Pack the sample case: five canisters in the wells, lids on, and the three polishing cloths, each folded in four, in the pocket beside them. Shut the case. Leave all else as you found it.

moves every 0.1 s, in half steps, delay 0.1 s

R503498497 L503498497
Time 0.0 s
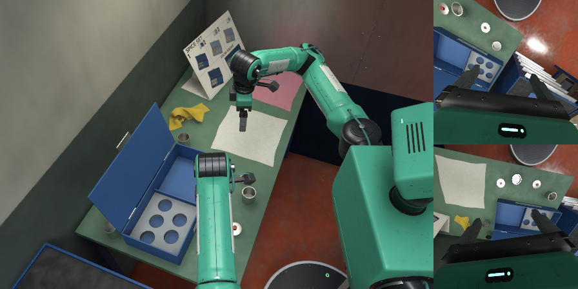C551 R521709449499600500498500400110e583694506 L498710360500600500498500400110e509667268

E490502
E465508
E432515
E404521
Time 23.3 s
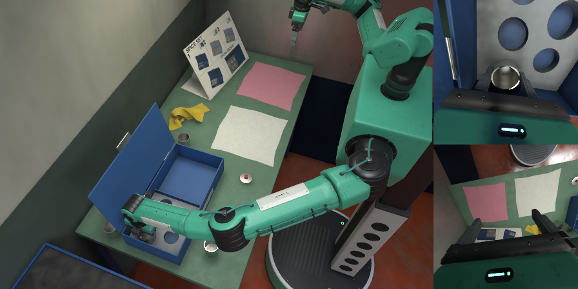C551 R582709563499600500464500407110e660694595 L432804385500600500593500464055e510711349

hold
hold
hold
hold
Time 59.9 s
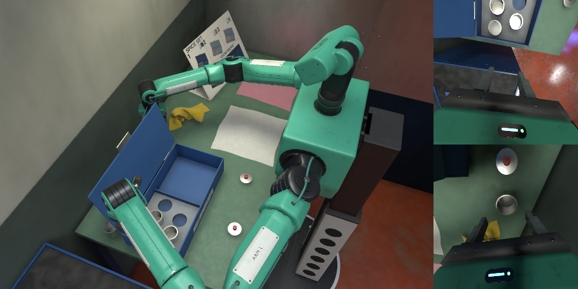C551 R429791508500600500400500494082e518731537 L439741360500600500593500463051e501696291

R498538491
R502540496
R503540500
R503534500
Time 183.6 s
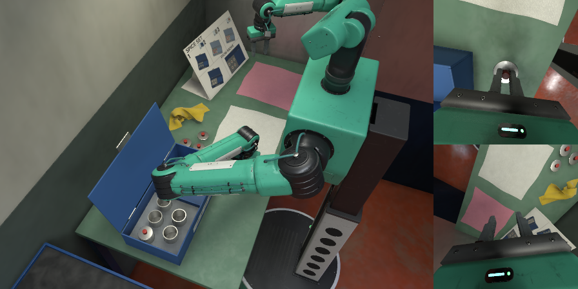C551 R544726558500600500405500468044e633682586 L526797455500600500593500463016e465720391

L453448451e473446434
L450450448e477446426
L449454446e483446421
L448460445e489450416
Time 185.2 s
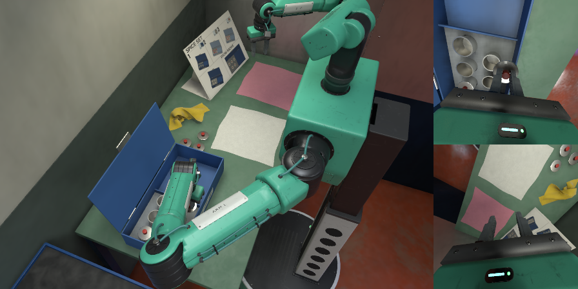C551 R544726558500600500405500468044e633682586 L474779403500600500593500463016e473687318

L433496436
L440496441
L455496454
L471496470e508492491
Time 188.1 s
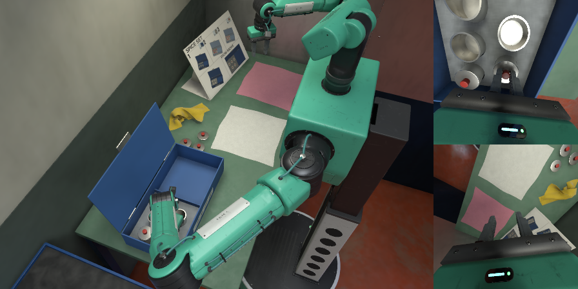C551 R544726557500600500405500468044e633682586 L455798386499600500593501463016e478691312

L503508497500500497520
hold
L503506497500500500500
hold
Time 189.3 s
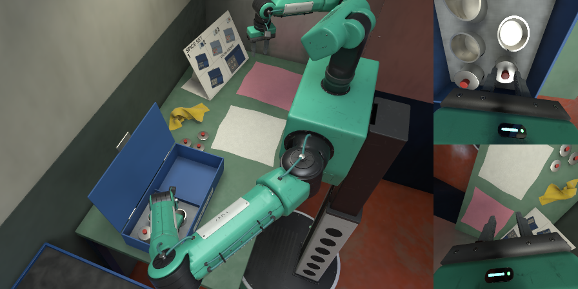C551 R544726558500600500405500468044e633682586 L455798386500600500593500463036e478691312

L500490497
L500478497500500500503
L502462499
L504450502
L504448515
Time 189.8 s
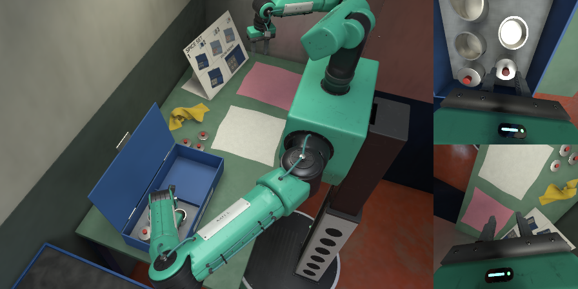C551 R544726557500600500405500468044e633682586 L455793386500600500593500463039e479690310

L504456533
L505472560e464490544
L508486583
L508494596
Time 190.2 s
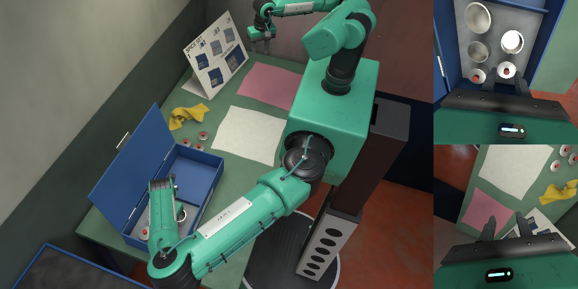C551 R544725557500600500405500468044e633682586 L456784393500600500593500463039e476687314

L509498601
L510498602e450506594
L510498602
L510496602
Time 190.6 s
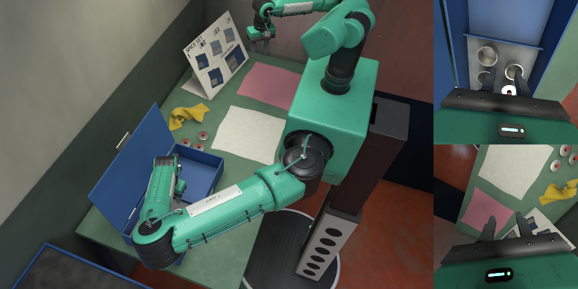C551 R544726558500600500405500468044e633682586 L457784415500600500593500463039e465688332

L510496602
L509498601
L508498602
L509498601e486510601
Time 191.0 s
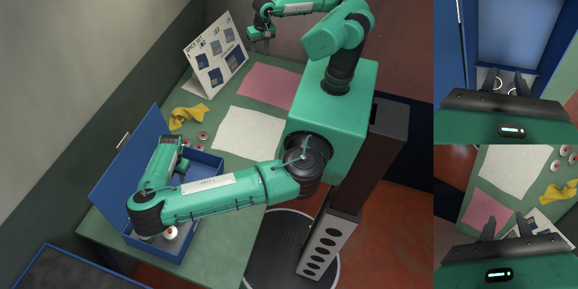C551 R544726558500600500405500468044e633682586 L459784435500600500593500463039e458691353

L509498601e491504600
L509498601501500502500e497508598
L510498602
L509496601
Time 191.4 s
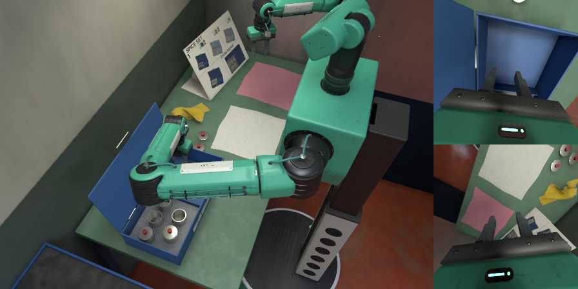C551 R544726558500600500405500468044e633682586 L461784461500600500593500463039e456693375

L509496598
L509496598
L508500596
L506510587
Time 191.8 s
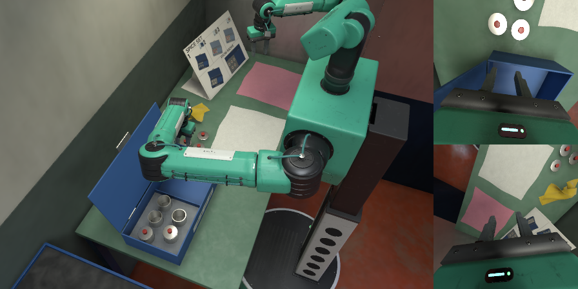C551 R544726558500600500405500468044e633682586 L463783483500600500593500463039e459696396

L502520573
L499534552
L496544537
L493548526
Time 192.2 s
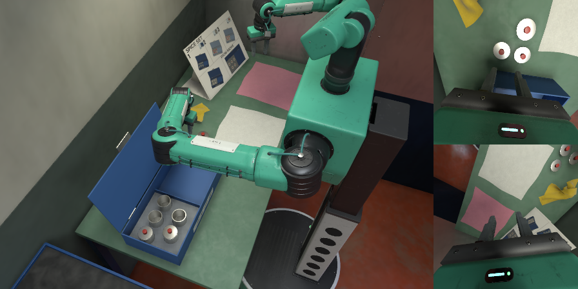C551 R544726558500600500405500468044e633682586 L463788500500600499593499463039e465702412

L495548522
L497534515
L498520510
L500508503
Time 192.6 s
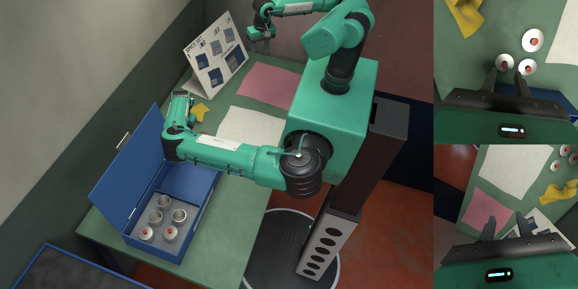C551 R544726558500600500405500468044e633682586 L462798506500600500593500463039e470709419

L502502499
hold
hold
hold
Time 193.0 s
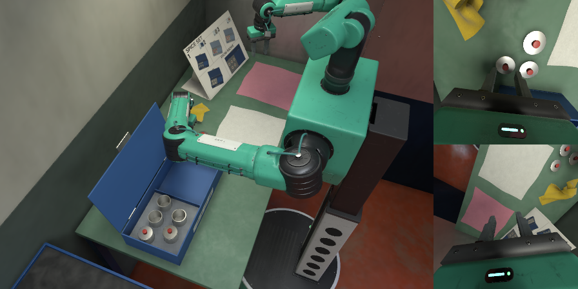C551 R544726558500600500405500468044e633682586 L462799506500600500593500463039e471710420

hold
L502504496
L501514494
L501526494
L501532494
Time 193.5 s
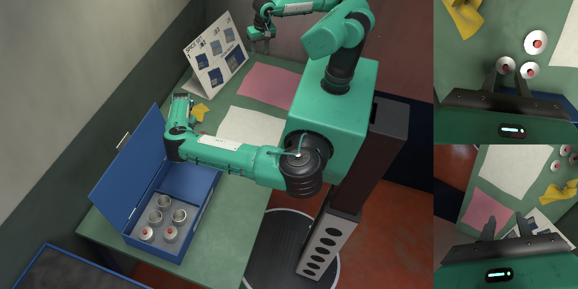C551 R544726558500600500405500468044e633682586 L461802506500600500593500463039e472711420

L502536493
L499534493
L501528494
L501518494
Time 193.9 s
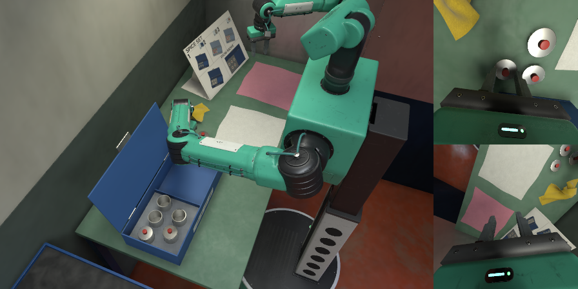C551 R544726558500600500405500468044e633682586 L461810505500600500593500463039e474715421

L502508496
hold
L502498499
hold
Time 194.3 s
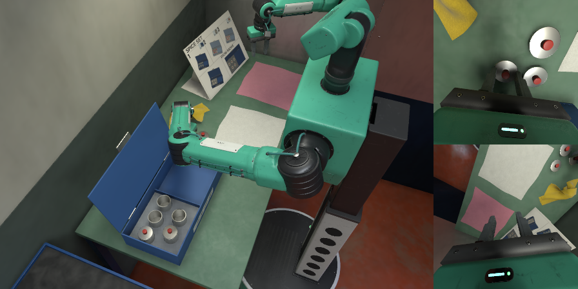C551 R544726558500600500405500468044e633682586 L461812505500600500593500463039e475717421

L500498497500500500493
hold
L503498497501500502493
hold
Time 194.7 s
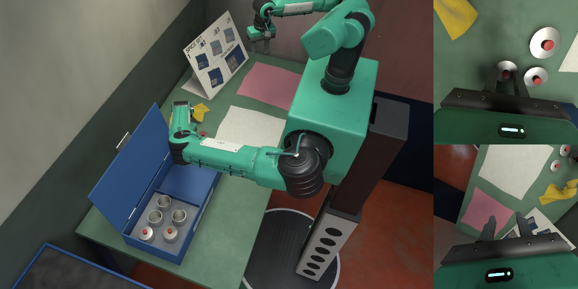C551 R544726558500600500405500468044e633682586 L461812505500600500593500463025e475717422

L500496497500500500493
hold
L500498497500500500493
hold
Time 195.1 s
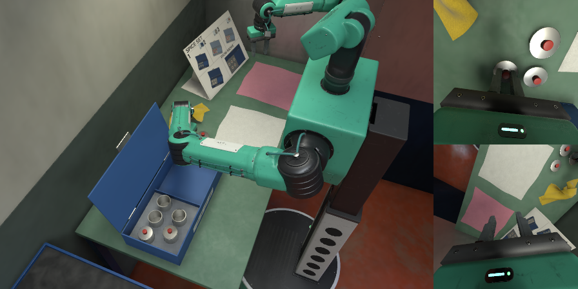C551 R544726558500600500405500468044e633682586 L461812505500600500593500463017e475717422

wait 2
L502498496500500500494
hold
L503490497
L505478496
L506460495
L509448492
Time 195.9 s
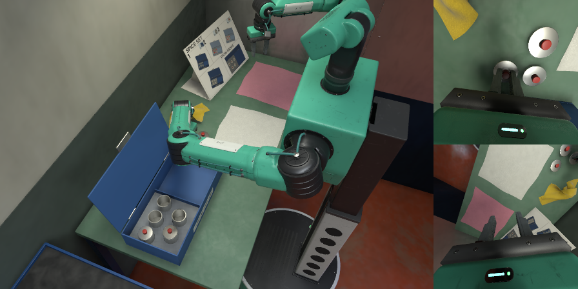C551 R544726558500600500405500468044e633682586 L462810505500600500593500463016e474716421

L514440489
L517436483
L521436472
L527438460
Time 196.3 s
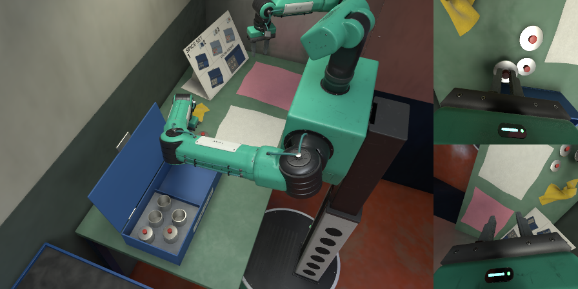C551 R544726558500600500405500468044e633682586 L464798503499600500593501463016e469708416

L528442449
L525446442e474458452
L512460432e476466445
L496472421e477474434
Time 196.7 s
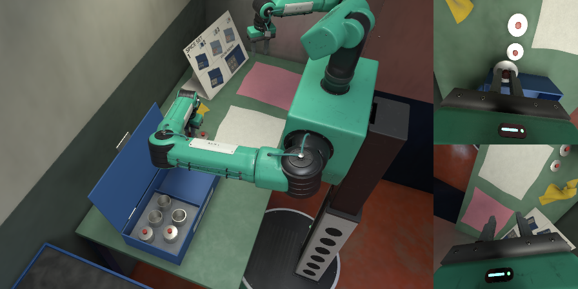C551 R544726558500600500405500468044e633682586 L470785493499600500593501463016e462698406

L479484414
L472492407
L468496405
L467496408
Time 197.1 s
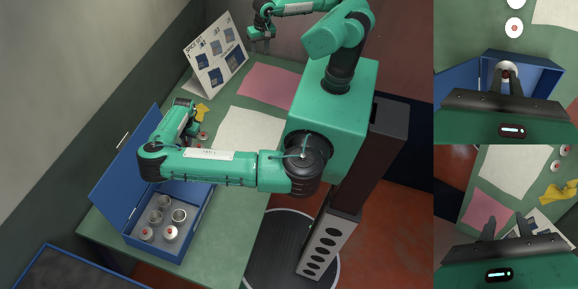C551 R544726558500600500405500468044e633682586 L466781475499600500593501463016e457694389

L469494407
L468494405
L469496407
L469496407e507484420
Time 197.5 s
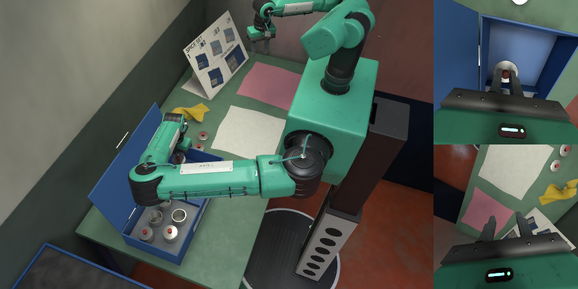C551 R544726558500600500405500468044e633682586 L459780456499600500593501463016e456691369

L467494408
L467494408
L469494407
L467494408
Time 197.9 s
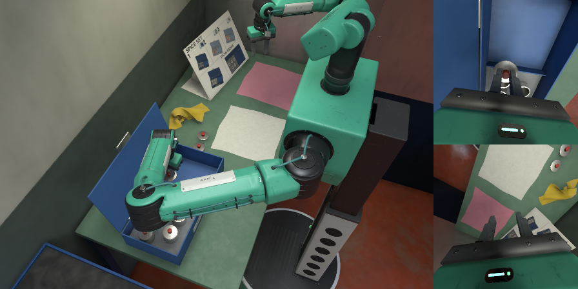C551 R544726558500600500405500468044e633682586 L451779436499600500593501463016e459688350

L468494410
L468496410e527490432
L470496411e528486436
L473496419
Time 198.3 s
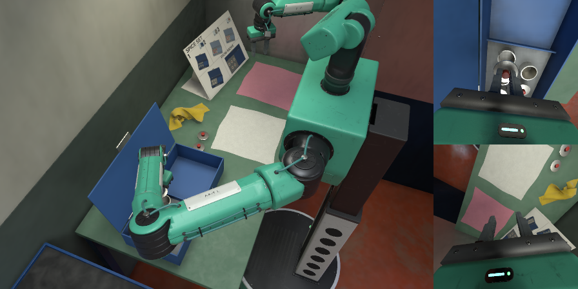C551 R544726558500600500405500468044e633682586 L444778416499600500593501463016e465686333

L481496441
L488496463
L493498482499500498500
hold
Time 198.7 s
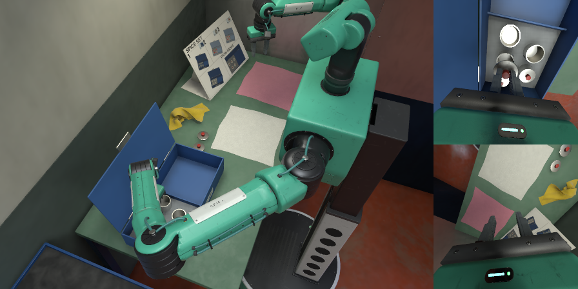C551 R544726557500600500405500468044e633682586 L439778403499600500593501463016e470685323

L502498499
hold
hold
hold
L502506499
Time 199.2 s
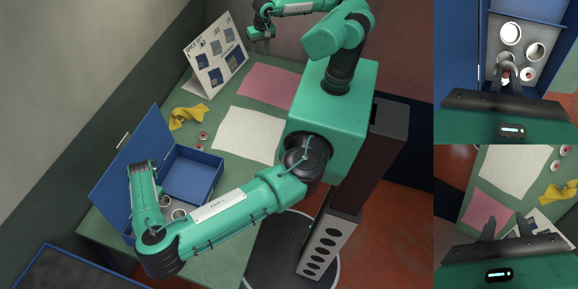C551 R544726558500600500405500468044e633682586 L439778402500600500593500463016e470685323

L502516499
L503528500
L503536500
L502540499501500502500
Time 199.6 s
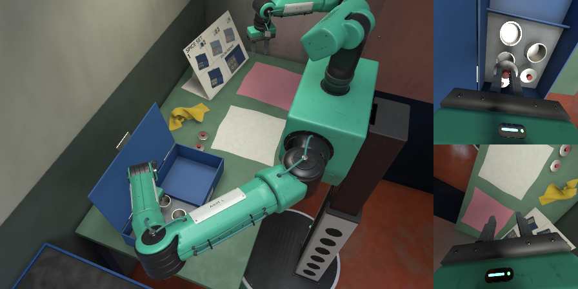C551 R544726558500600500405500468044e633682586 L439781402500600500593500463016e469687324

L502540499
L503538497
L502532499
L502524499
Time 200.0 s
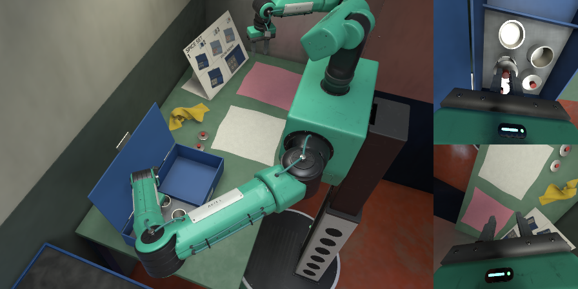C551 R544726558500600500405500468044e633682586 L439790402500600500593500463016e469691326

L502516499
L502510499
L502508499e496502508
L502508499e496502508
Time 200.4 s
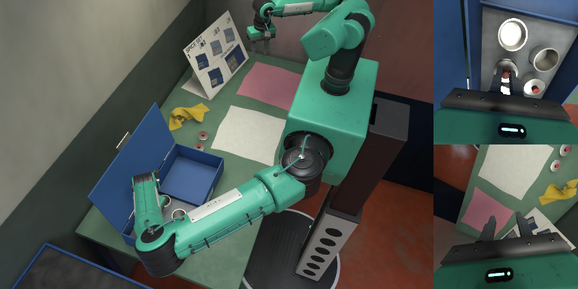C551 R544726558500600500405500468044e633682586 L439795402500600500593500463016e468693327

L502508499e496504508
L503510497e496504508
L502508499
L502508499
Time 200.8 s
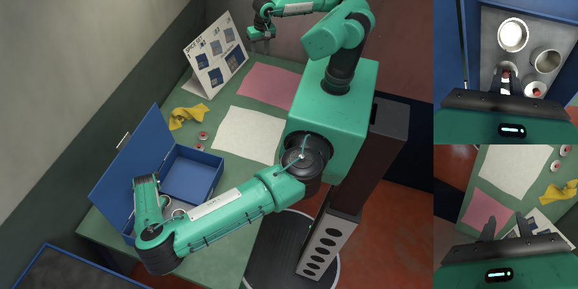C551 R544726558500600500405500468044e633682586 L439797402500600500593500463016e468693328

hold
L502510499
hold
hold
hold
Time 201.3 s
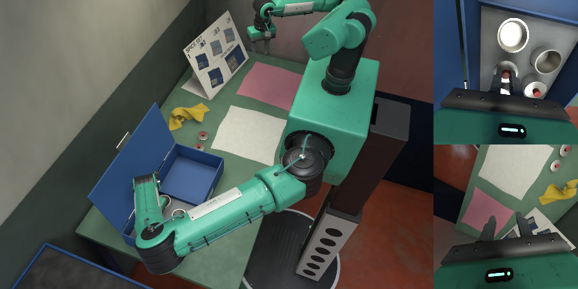C551 R544726558500600500405500468044e633682586 L439797402499600500593501463016e468693329

L502508496500500500520
hold
L502506499
hold
hold
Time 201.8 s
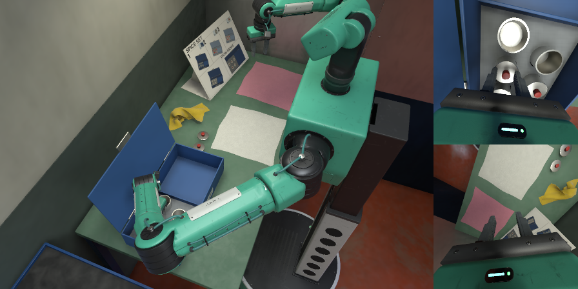C551 R544726558500600500405500468044e633682586 L439798402499600500593500463036e468694329

L503500497
hold
L502498499
hold
L502496499
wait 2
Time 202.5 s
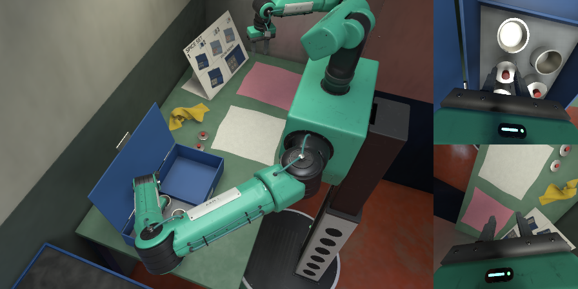C551 R544726558500600500405500468044e633682586 L439798402499600500593501463036e468694329

hold
L500488497
L500476497
L502458499
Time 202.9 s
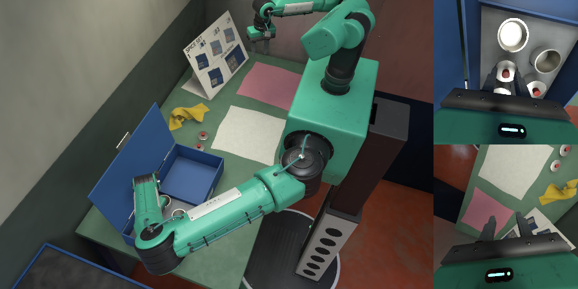C551 R544726558500600500405500468044e633682586 L439796402499600500593501463036e468693328

L505448503
L511448520
L520458538
L530474563
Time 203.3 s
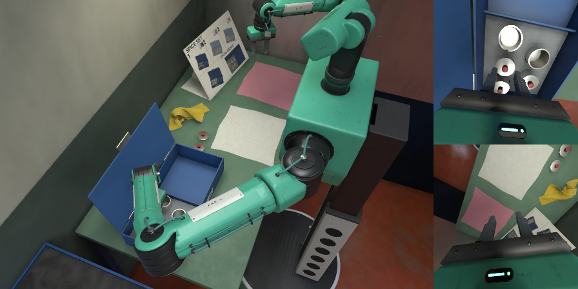C551 R544726557500600500405500468044e633682586 L440786405499600500593501463036e468689326

L541488585e469502566
L545498594e466502579
L549498599
L548498598
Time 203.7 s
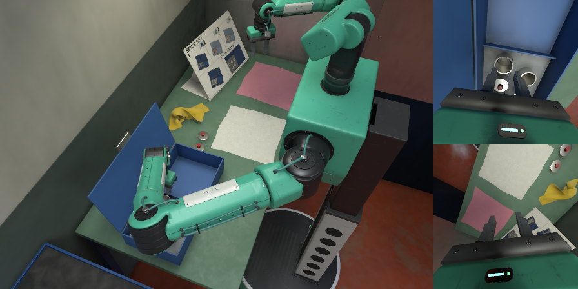C551 R544726558500600500405500468044e633682586 L448783421499600500593501463036e463689339

L548498598
L548498595
L547498596e486508594
L547498596
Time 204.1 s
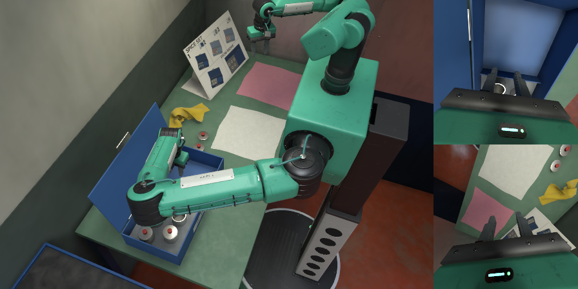C551 R544726558500600500405500468044e633682586 L459783446499600500593500463036e458692358

L547498596
L547498596
L548496598
L547496596
